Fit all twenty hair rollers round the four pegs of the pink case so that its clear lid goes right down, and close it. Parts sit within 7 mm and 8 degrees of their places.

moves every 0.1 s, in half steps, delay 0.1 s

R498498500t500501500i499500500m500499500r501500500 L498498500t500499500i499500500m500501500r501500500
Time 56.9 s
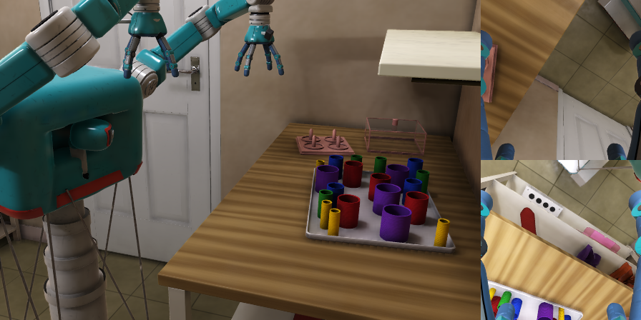C520 R447536511500600501548499588126t500427623i572500623m500572623r428500623e422516451 L511545585500600499451500413126t500573623i573500623m500427623r427500623e466515637

R498508500500504500500t500509500i491500500m500491500r509500500e498498494 L496506500t500491500i491500500m500509500r509500500
R498522502500510500500t500512500i488500500m500488500r512500500e494494488 L490518498t500488500i488500500m500512500r512500500
R498546502500518500500t500511500i489500500m500489500r511500500e488492478 L482536496t500489500i489500500m500511500r511500500e506530516
R500572500500524500500t500508499i490500499m500490499r510500499e494502472 L474554494t500492500i489500500m500511500r511500500e506544522
R500592500500528500500t500506500i490500500m500489500r510500500e506522472 L466572495t500494500i489500500m500511500r511500500e502546526
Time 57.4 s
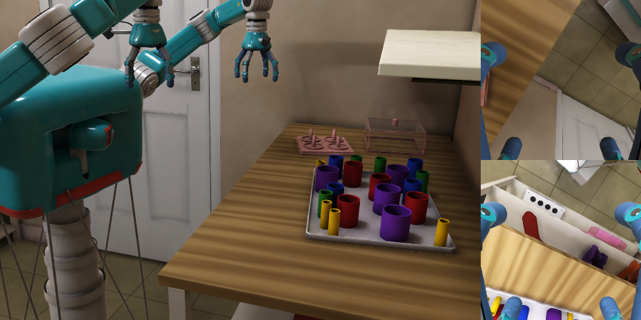C520 R446544511500600500557499582106t500440623i560500624m500560624r440500624e420515448 L509551584500600499451500413107t500560623i560500623m500440623r440500623e467518639

R500604500500528500500t500505500i489500500m500489500r511500500e514538476 L462584491t500495500i489500500m500511500r511500500
R500604500498528500500t500505500i488500500m500488500r512500500 L462584491500500500500t500495500i489500500m500511500r511500500
R500598500498528500500t500507500i489500500m500489500r511500500 L464576493t500494500i489500500m500511500r511500500
R498576500500526500500t500508500i489500500m500489500r511500500 L472558494t500492500i489500500m500511500r511500500
R498554500500520500500t500508500i488500500m500488500r512500500 L478540496t500491500i488500500m500512500r512500500
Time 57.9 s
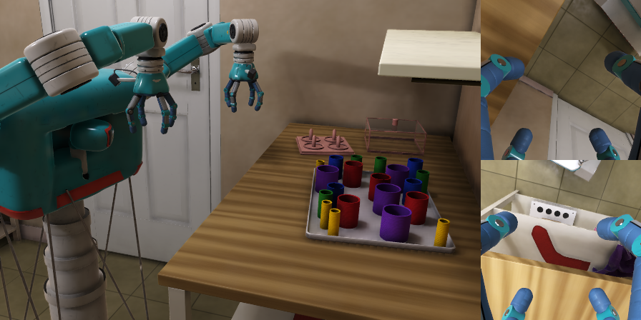C520 R447572511500600500576500565081t500449623i544500623m500544623r456500623e423523443 L500573582500600500451500413082t500551624i544500624m500456624r456500624e466529645

R498528500500512500500t500508500i488500500m500488500r512500500 L488520498t500491500i488500500m500512500r512500500
Rt500509500i488500500m500487500r512500500 L494506500t500492500i488500500m500512500r512500500
Rt500512500i487500500m500487500r513500500 Lt500488500i487500500m500513500r513500500
R500498500t500512500i494500500m500494500r506500500 Lt500488500i494500500m500506500r506500500
Rt500512500i494500500m500495500r506500500 Lt500487499i494500499m500506499r506500499
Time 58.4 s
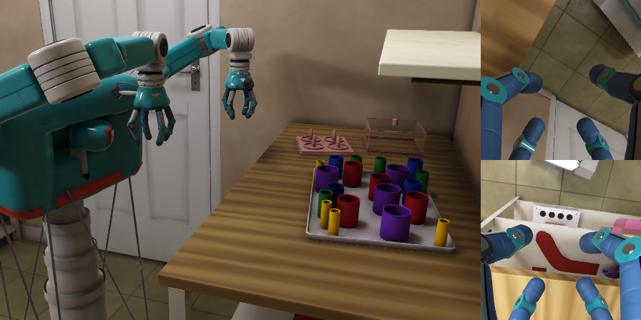C520 R446577511500600500581500559049t500464623i527500624m500526624r473500624e425527442 L498577581500600500451500413050t500536624i527500624m500473624r473500624e465530646

Ri497500499m500497499r503500499 Lt500495499
R498496502t500510496i482500493m500482493r518500493 Lt500490496i481500493m500519493r519500493
R498494502t500504500i498500500m500499500r502500500 L498494500t500496500i498500500m500502500r502500500
Rt500509497i488500495m500488495r512500495 Li502500501m500498501r498500501
Rt500517492i480500488m500480488r520500488 Lt500499502
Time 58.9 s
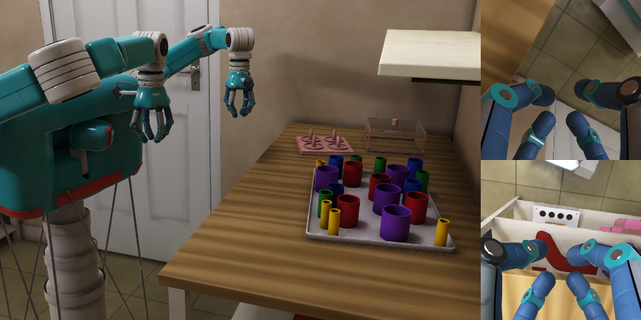C520 R447577511500600500581500559025t500477621i516500620m500516621r484500620e425527442 L498577581500600500451500413026t500523621i515500620m500485620r485500620e465530646

Rt500501500i501500500m500501500r499500500 Lt500491496i487500494m500513494r513500494
Rt500493503i513500505m500513505r487500505 Lt500499500i502500500m500498500r498500500
Rt500490506 B500500501
Li508500503m500492503r492500503 B497500506
B492500515
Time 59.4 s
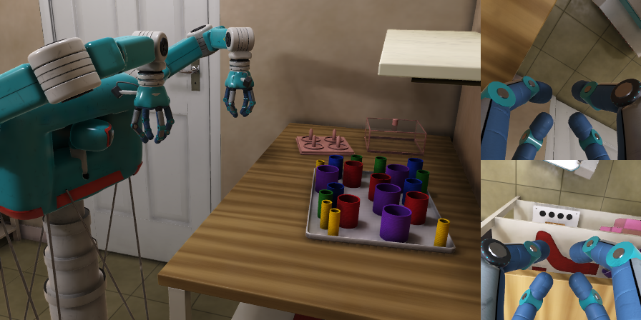C520 R447577511500600500581500559029t500478623i520500622m500520622r480500622e425527442 L497577581500600500451500413029t500522622i520500622m500480622r480500622e465530646

L496496504500500500500 B486500526
L494496506 B481500537
B476501547
R500498502 B471502557
B467502569
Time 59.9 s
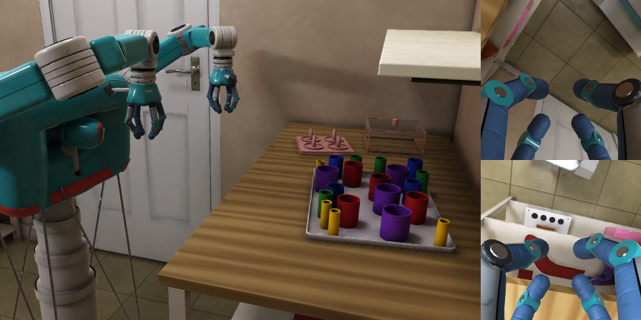C520 R439577522500600500574500567031t500478624i523500623m500523623r477500623e424527449 L482577597500600500460500408031t500523623i522500623m500478623r478500623e447530656

L496496504 B464502582
B461503591
B459504601
R498498502 B457504607
L498498500 B456505609
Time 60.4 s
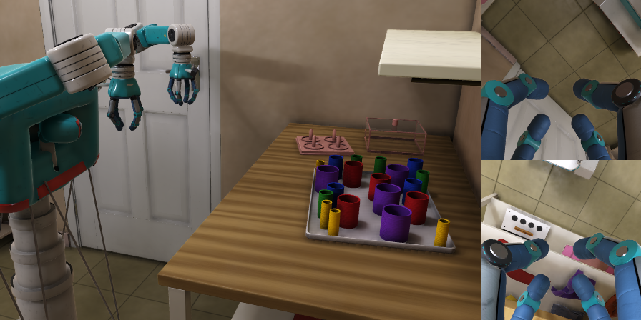C520 R420577542500600500557500582031t500478624i523500623m500523623r477500623e422527467 L445577625500600500483500402031t500523623i522500623m500478623r478500623e400531674

B456507608
B457508608
L500498500 B459509607
B462511601
B465512597
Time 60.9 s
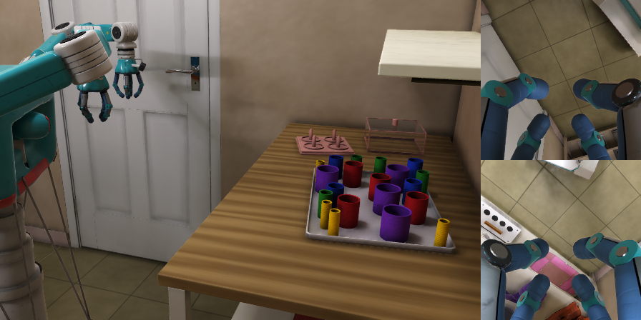C520 R393577561500600500532500595031t500478624i523500623m500523623r477500623e417527490 L394577648500600500511500401031t500523623i522500623m500478623r478500623e336531682

B470513592
B474514583
B478515576
L502498500 B483515567
B489517556
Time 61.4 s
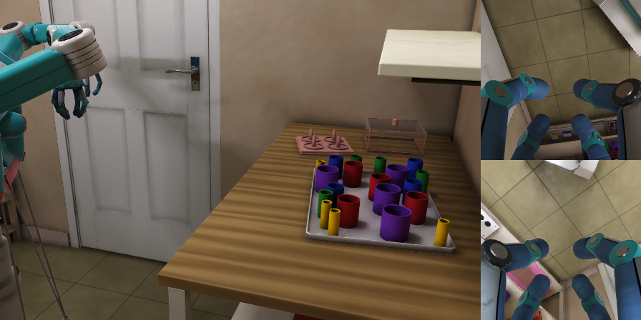C520 R374577569500600500514500599031t500478624i523500623m500523623r477500623e409527505 L359577655500600500529500404031t500523623i522500623m500478623r478500623e290531676

R504498500 L504500500 B494517545
L502498500
B506519514
L504498500 B515520503
R502500502 B525519489
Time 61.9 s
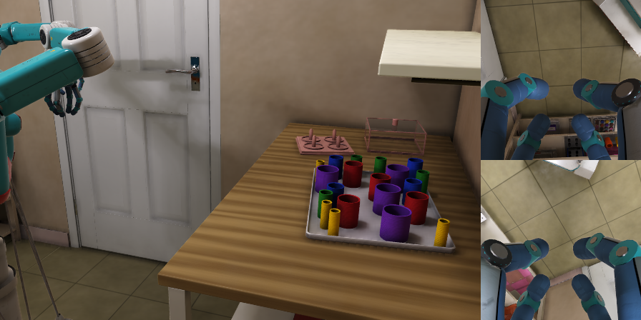C520 R368577576500600500500500600031t500478624i523500623m500523623r477500623e410527517 L341576659500600500542500409031t500523623i522500623m500478623r478500623e270531671

B533519483
B540518484
B547517485
L498498500 B554517486
B560516487
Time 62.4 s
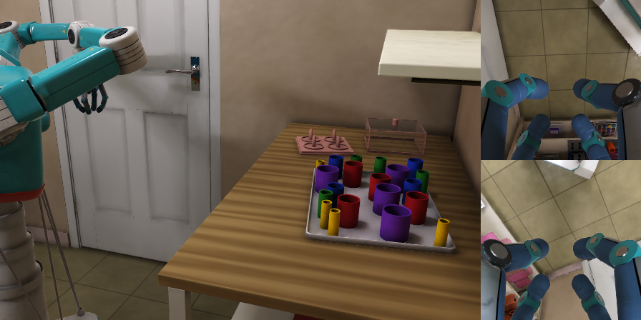C520 R386577586500600500497500600031t500478624i523500623m500523623r477500623e428527527 L357577668500600500544500410031t500523623i522500623m500478623r478500623e284530677

L502498500 B564515488
B568515488
B570514489
R500498498 L500498498 B571513489
B572513489
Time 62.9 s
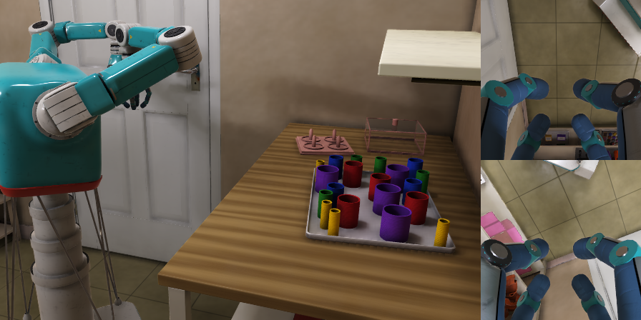C520 R416577604500600500494500600031t500478624i523500623m500523623r477500623e459527546 L385577685500600500547500412031t500523623i522500623m500478623r478500623e310530691

B571512488
B569511488
B565511488
B561510487
B554510486
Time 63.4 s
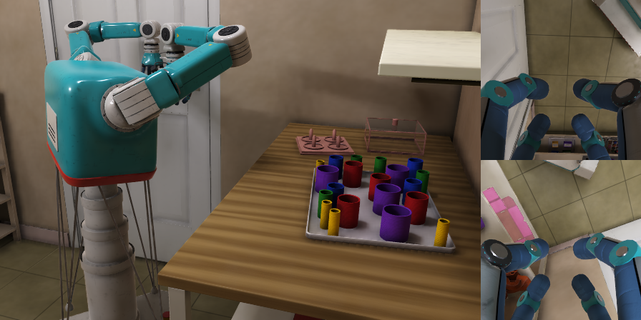C520 R446577623500600500490500600031t500478624i523500623m500523623r477500623e492527567 L412577702500600500551500414031t500523623i522500623m500478623r478500623e337530706

B547509485
B541509483
B533509482
B524509481
B514509479
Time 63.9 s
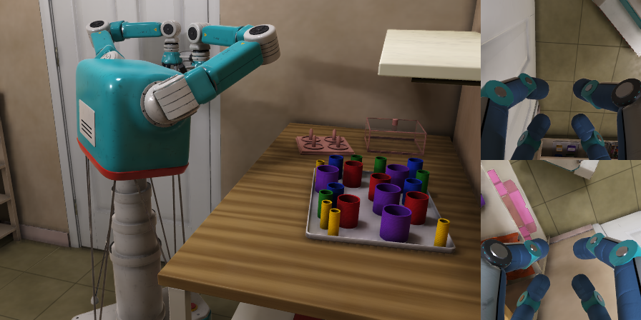C520 R464577635500600500488500599031t500478624i523500623m500523623r477500623e512527581 L428577714500600500552500415031t500523623i522500623m500478623r478500623e354530717

hold
hold
hold
hold
hold
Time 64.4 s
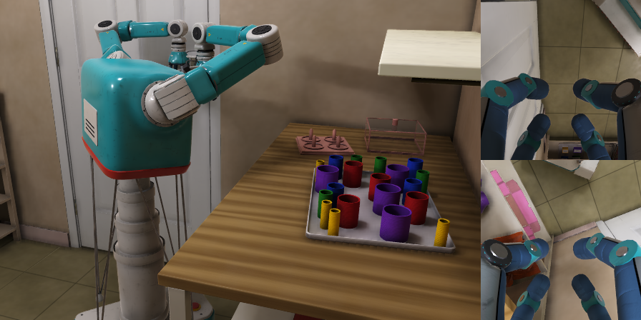C520 R467577634500600500492500600031t500478624i523500623m500523623r477500623e515527579 L434577714500600500549500413031t500523623i522500623m500478623r478500623e362530721

hold
hold
hold
R512500496500508500500 B500500500
R530504492500516500500
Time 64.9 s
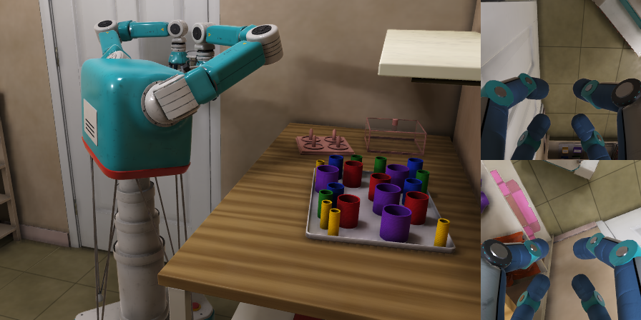C520 R468577634500600500492500600031t500478624i523500623m500523623r477500623e515527579 L434577714500600500549500413031t500523623i522500623m500478623r478500623e362530721

R554508487500524500500
R574510483500530500500
R590514479500534500500
R598516476500534500500
R602516476500534500500
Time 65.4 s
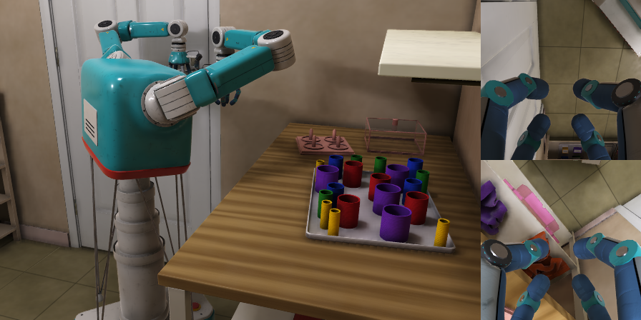C520 R486580630500600500519500598031t500478624i523500623m500523623r477500623e523530570 L434577714500600500549500413031t500523623i522500623m500478623r478500623e362530721

R602516476500534498500
R602516476500534498500e523512448
R602516476500532500500e519512452
R602516478500532500500e517516456
R602516476500534500500e513514464
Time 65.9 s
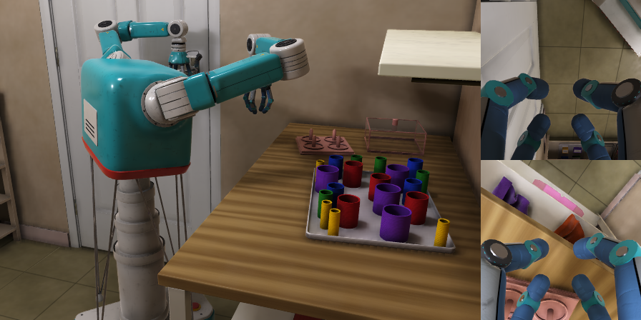C520 R515586625499600500548501588031t500478624i523500623m500523623r477500623e531534555 L434577714500600500549500413031t500523623i522500623m500478623r478500623e362530721

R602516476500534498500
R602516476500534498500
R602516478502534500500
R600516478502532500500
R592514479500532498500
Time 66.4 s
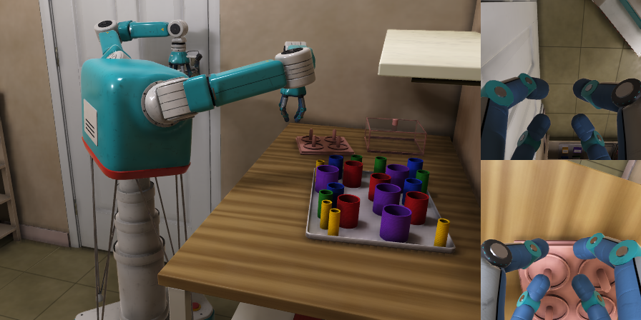C520 R543591619499600500573500568031t500478624i523500623m500523623r477500623e534539547 L434577714500600500549500413031t500523623i522500623m500478623r478500623e362530721

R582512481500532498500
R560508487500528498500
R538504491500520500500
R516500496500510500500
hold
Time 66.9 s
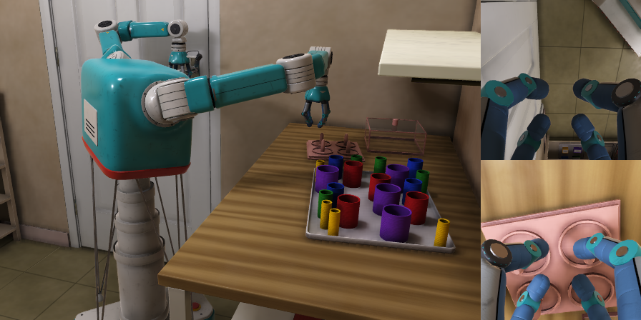C520 R560594616499600500587500548031t500478624i523500623m500523623r477500623e534542547 L434577714500600500549500413031t500523623i522500623m500478623r478500623e362530721

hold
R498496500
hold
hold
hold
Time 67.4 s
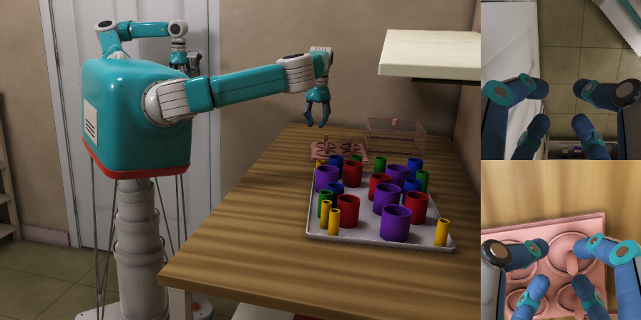C520 R561594616500600500588500548031t500478624i523500623m500523623r477500623e534542547 L434577714500600500549500413031t500523623i522500623m500478623r478500623e362530721

R512504500
R526514502
R540528501
R546536503
R532536501
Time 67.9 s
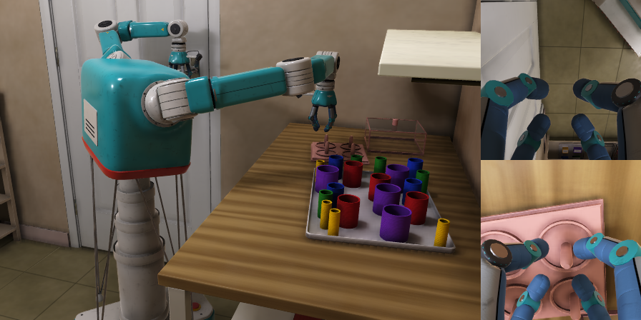C520 R567599616500600500588500548031t500478624i523500623m500523623r477500623e534545550 L434577714500600500549500413031t500523623i522500623m500478623r478500623e362530721

R512532500
R502518498
hold
hold
hold
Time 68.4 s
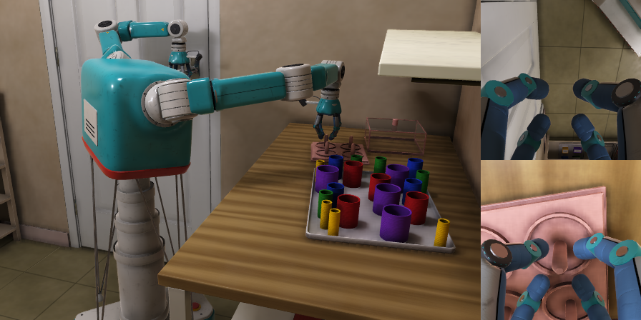C520 R570605616500600500588500548031t500478624i523500623m500523623r477500623e534549553 L434577714500600500549500413031t500523623i522500623m500478623r478500623e362530721

R498504500t500505499i497500500m500497500r503500500
R498510500t500512499i489500500m500489500r511500500
R498512500
R498508498t500505500i493500500m500493500r507500500
Rt500501500i495500500m500495500r505500500
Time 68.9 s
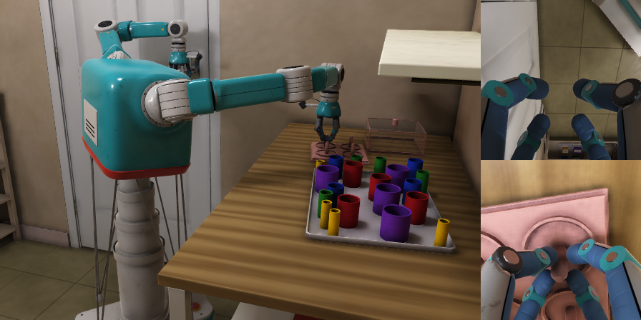C520 R570607617500600500588500548013t500488623i514500623m500514623r486500623e534550553 L434577714500600500549500413031t500523623i522500623m500478623r478500623e362530721

Rt500503498i495500497m500495497r505500497
R500498500t500508495i489500493m500488493r512500493
R498498498t500510495i488500492m500487492r513500492
R496496490t500510494i487500492m500487492r514500492
R490496480t500510495
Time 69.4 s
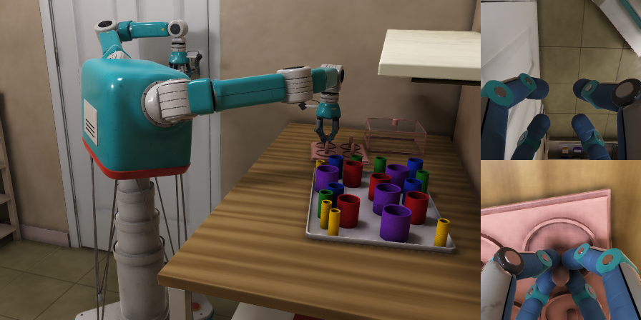C520 R570608616500600500588500548008t500489622i511500621m500511622r489500622e535551553 L434577714500600500549500413031t500523623i522500623m500478623r478500623e362530721

R483496464t500510494i486500492m500486491r514500491
R477496450t500512493i484500490m500484490r516500490
R473496440t500513492i482500488m500481488r518500488
R471496438t500514492i481500488r519500488
R469496436m500480487
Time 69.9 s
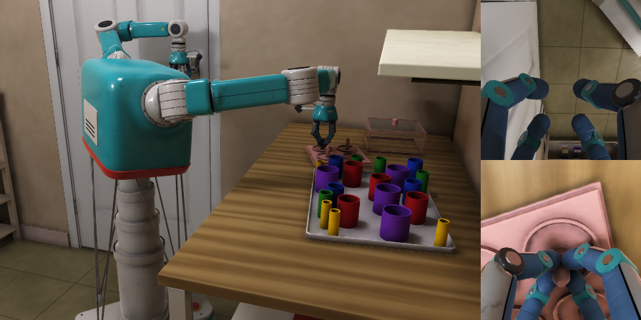C520 R565608605500600500587500549007t500490622i510500621m500511621r490500621e537549540 L434577714500600500549500413031t500523623i522500623m500478623r478500623e362530721

R469496438
R471496440e493488436
R475498444e491486444
R481496454
R485496468t500511493i480501487r517501489
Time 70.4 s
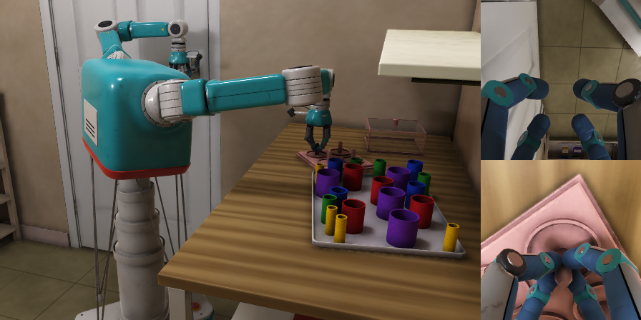C520 R558608591500600501587500549007t500492621i511500621m500512622r490500621e536546522 L434577714500600500549500413031t500523623i522500623m500478623r478500623e362530721

R492496482
hold
hold
hold
R498496508i480501487m501478486r517501489
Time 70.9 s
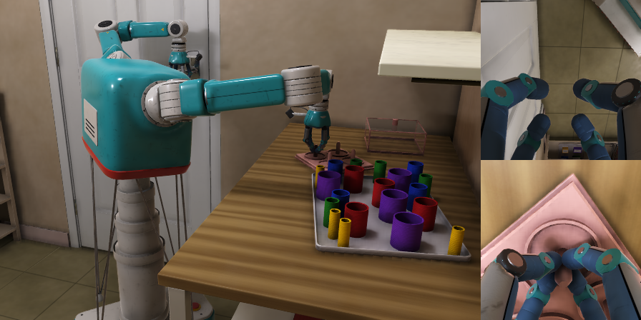C520 R557608588500600500587500549007t500492621i511500621m500512622r490500621e535545518 L434577714500600500549500413031t500523623i522500623m500478623r478500623e362530721

R498496518i480502487m501478486r517502489
R497496534i481502488m501477485r518502489
R495496544i481502488m501477485r518502489
R495496540i481502488m501477485r518502489
R496496530i481502488m501477485r518502489
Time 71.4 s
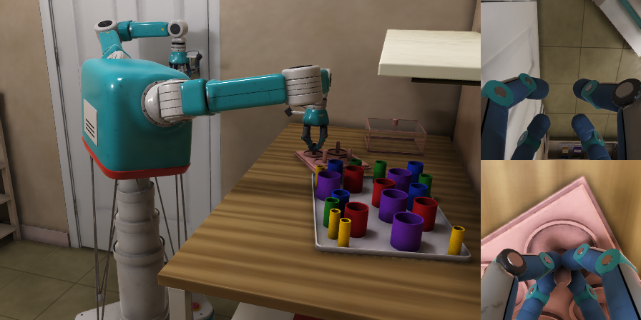C520 R556608594500600500588500548007t500492621i510500621m500512622r490500621e536546524 L434577714500600500549500413031t500523623i522500623m500478623r478500623e362530721

R496496518i481502488m501477485r518503489
Ri481503488m501477485r518503489
Ri481503488m501478485r518503489
Ri481503488m501478485r518503489
Rt500509495i485502491m501482490r514502492 L498498498
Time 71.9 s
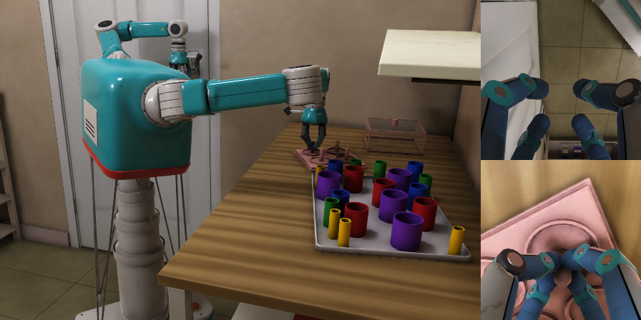C520 R556608597500600500588500548007t500492621i510500621m500512622r490500621e536546527 L434577714500600500549500413031t500523623i522500623m500478623r478500623e362530721

Rt500503498i495501497m500494497r505501497 L494498486
R500494500t500499500i501500500m500501500r499500500 L492498474
R500492500t500498500i502500500m500502500r498500500 L489496468
R500488500t500497500i503500500m500503500r497500500 L490496470
R498478498t500496500i503500500m500504500r496500500 L492498482
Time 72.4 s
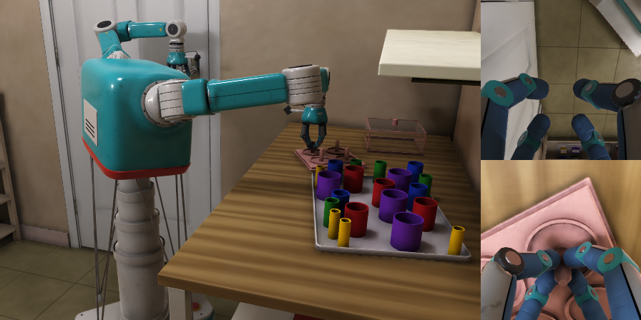C520 R556607597500600500588500548012t500489622i513500622m500515623r488500622e536546527 L433577709500600500549500413031t500523623i522500623m500478623r478500623e362530721

R498468498t500493500i506500500m500505500r493500500 L496498492
R498448498t500493501i506500501r494500501
R498430500
R498422500t500497501
R498426500
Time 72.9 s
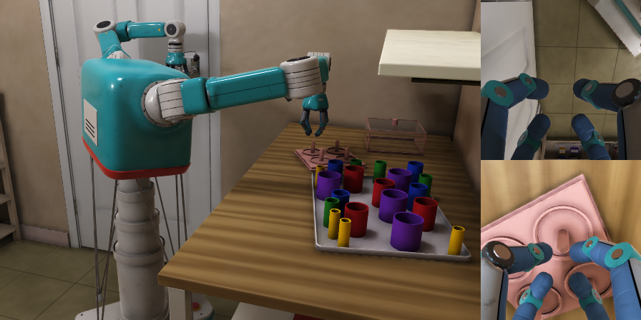C520 R556594597500600500588500548025t500481622i519500623m500519623r481500622e535542527 L432577707500600500549500413031t500523623i522500623m500478623r478500623e361531721

R500440498r499500501
R498458498
R498480498
R498492500
hold
